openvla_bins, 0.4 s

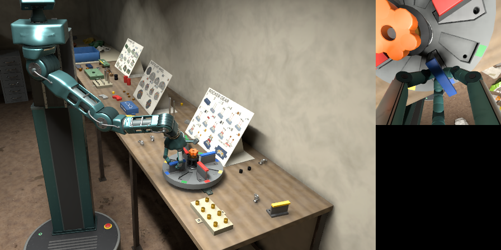R -55 179 1498, -1 91 41, -54 34 -77, 11, tips 0 -14 151, 15 9 151, -9 5 150. Base. Camera 878, 3 -90 -42

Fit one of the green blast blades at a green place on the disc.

128 126 127 128 128 128 65 128 124 129 131 130 129 124 130 129 128 128 128
